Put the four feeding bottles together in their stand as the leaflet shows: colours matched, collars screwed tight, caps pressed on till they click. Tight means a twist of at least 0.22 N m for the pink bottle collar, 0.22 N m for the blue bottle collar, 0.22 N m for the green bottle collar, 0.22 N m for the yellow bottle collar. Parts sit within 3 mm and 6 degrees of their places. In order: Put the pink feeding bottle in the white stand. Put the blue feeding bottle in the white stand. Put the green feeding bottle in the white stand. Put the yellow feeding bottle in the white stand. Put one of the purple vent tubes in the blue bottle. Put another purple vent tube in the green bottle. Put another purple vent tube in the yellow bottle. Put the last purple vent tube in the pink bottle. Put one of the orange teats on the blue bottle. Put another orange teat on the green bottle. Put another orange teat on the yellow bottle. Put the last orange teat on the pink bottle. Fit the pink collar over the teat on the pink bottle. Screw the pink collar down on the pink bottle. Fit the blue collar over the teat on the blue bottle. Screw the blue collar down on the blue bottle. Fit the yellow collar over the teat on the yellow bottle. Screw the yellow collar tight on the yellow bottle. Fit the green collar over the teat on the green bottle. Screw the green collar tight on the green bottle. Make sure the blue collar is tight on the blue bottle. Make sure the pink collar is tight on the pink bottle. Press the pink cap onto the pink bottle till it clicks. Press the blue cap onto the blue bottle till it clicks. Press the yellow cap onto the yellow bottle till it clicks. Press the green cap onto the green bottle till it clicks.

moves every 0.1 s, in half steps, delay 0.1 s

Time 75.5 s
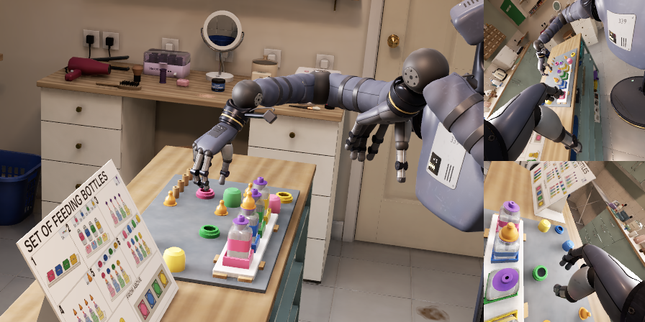C518 R493665700500600500426500433039t515520625i524574626m506574626r490540566l478539559e564621776 L572611589500600500536500407096t515512623i521394624m504394625r487393622l472396602e627607523

R445532576
R445532576
R445534576
R444534575e488508490
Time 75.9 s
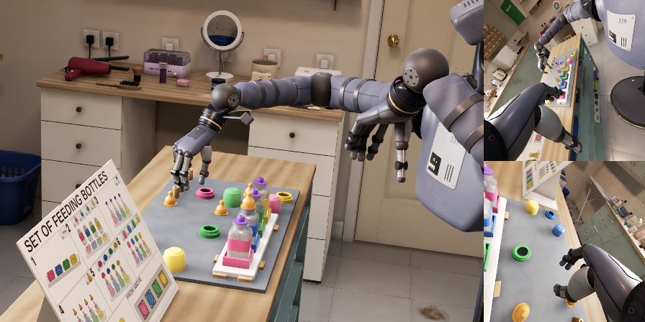C518 R480672717500600500427500432039t515520625i524574626m506574626r490540566l478539559e564623776 L572611589499600500536500407096t515512623i521394624m504394625r487393622l472396602e627607523

R447532573e483506486
R456524560
R471516541
R486508522
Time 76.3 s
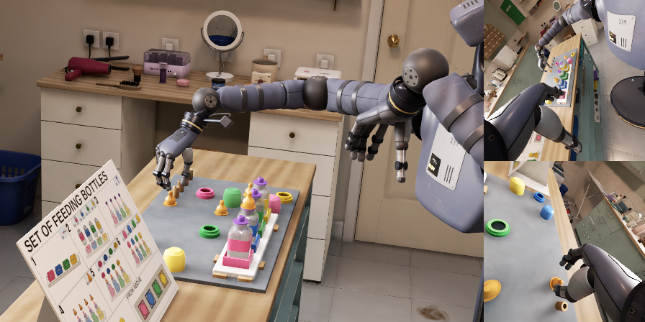C518 R470678731500600500427500432039t515520625i524574626m506574626r490540566l478539559e561625773 L572611589500600500536500407096t515512623i521394624m504394625r487393622l472396602e627607523

hold
hold
R501500498500498500500
hold
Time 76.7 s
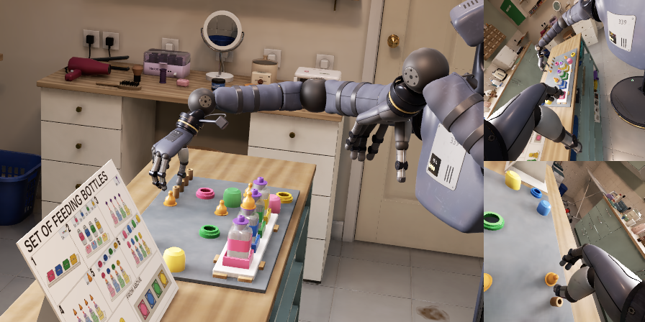C518 R469679733500600500427500432039t515520625i524574626m506574626r490540566l478539559e560625772 L572611589500600500536500407096t515512623i521394624m504394625r487393622l472396602e627607523

R500500500500500500500
R500502500t500505500i500495500m500495500
R502520501t500506500i500494500m500494500
R500540500t500506500i500494500m500494500
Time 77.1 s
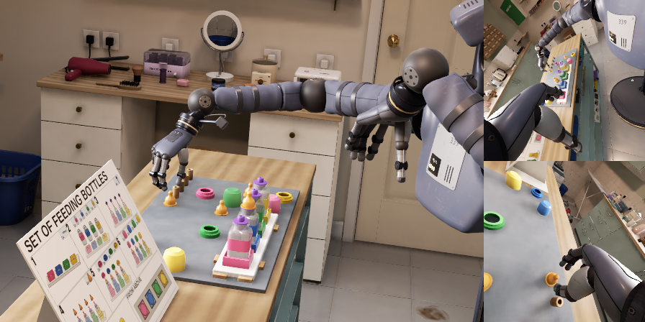C518 R469681733500600500427500432031t515524625i524570626m506570626r490540566l478539559e560626772 L572611589500600500536500407096t515512623i521394624m504394625r487393622l472396602e627607523

R500548500t500505500i500494500m500494500
R500544500t500505500i500494500m500494500
R500526500t500505500i500494500m500494500
Rt500501499i500498499m500499499
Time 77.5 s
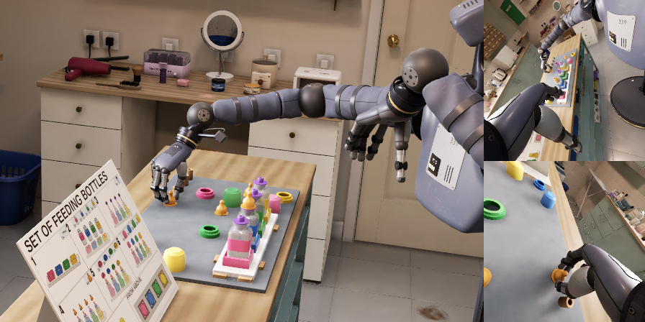C518 R469689733500600500427500432021t515528625i524564626m506563626r490540566l478539559e560629771 L572611589500600500536500407096t515512623i521394624m504394625r487393622l472396602e627607523

Rt501507498i499497499m500498499r500500499
Rt501511497i499495498m500496498r500500497l501501498
R500502500t502513496i499494498m500495498
Rr500500497l501500497
R500496500t501512497r500500497l500500498
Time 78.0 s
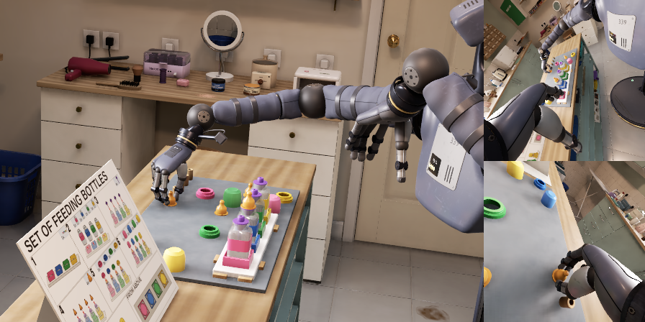C518 R469690733500600500427500432019t515529624i524563625m506563625r490540563l479540557e560629771 L572611589500600500536500407096t515512623i521394624m504394625r487393622l472396602e627607523

R500476500r500500497l500500498
R501448498r500500497l500500498
R512422489
R526412479i499494498m500495498r500501497l500501498
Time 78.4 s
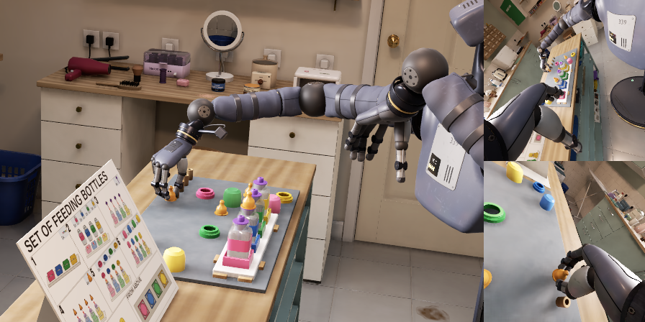C518 R469682733500600500427500432017t515531624i524563625m506563625r490540560l479540555e561625773 L572611589500600500536500407096t515512623i521394624m504394625r487393622l472396602e627607523

R548424460500498500500e524466525
R566442443500496500500t501510498l500501498
R574460434500496500500
R578472432500496500500i499495499r500501499l500501498
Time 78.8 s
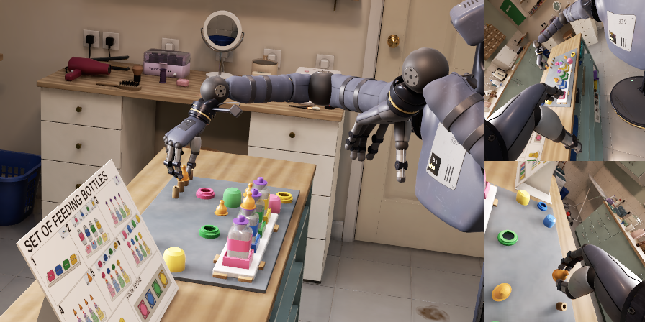C518 R481667723499600500428500430017t515531624i524563625m506562625r490541557l478541552e567620779 L572611589500600500536500407096t515512623i521394624m504394625r487393622l472396602e627607523

R580478428498496499500
R580478428499496497500
R582478429499496497500r499501499
R582478429500496500500
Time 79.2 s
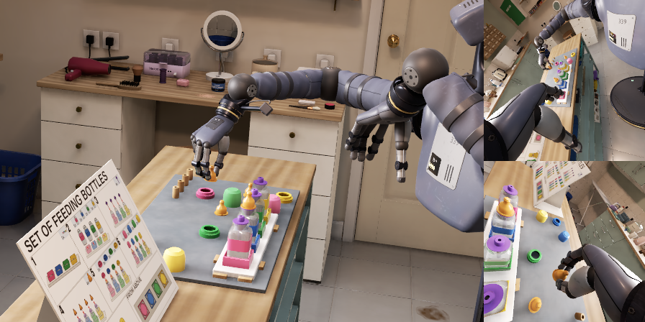C518 R499661707500600500430500428017t515531624i523563625m506562625r490542557l478542551e571618781 L572611589500600500536500407096t515512623i521394624m504394625r487393622l472396602e627607523

R580478428500496500500
R577478431498496499500
R562484445498496499500e487492491
R544490462
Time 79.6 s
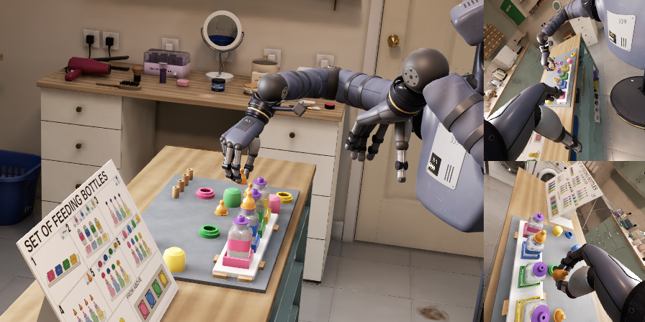C518 R516657692499600500432499426017t515531624i523563625m506562625r490542556l478542551e569617780 L572611589500600500536500407096t515512623i521394624m504394625r487393622l472396602e627607523

R523492479
R509498494
hold
R499500502501498498500
